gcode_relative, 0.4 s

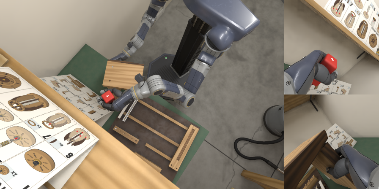R 553 -25 1067, 61 72 -32, 77 -64 1, 22, tips 15 25 125, 21 62 126, 4 62 126, -13 62 122, -28 59 109. L 675 131 1342, 57 -77 -27, -81 -58 -8, 9, tips 20 -28 122, 21 -59 123, 4 -47 122, -12 -53 121, -27 -70 109. Base. Camera 632 376 2103, -14 -20 -97, -82 57 0

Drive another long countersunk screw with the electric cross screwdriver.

T1 G91 G1 X0.0 Y0.0 Z0.0 A0.0 B0.0 C0.0 S6.7
T2 G91 G1 X-28.8 Y-67.7 Z55.6 A-0.4 B0.5 C-3.9 S0.0
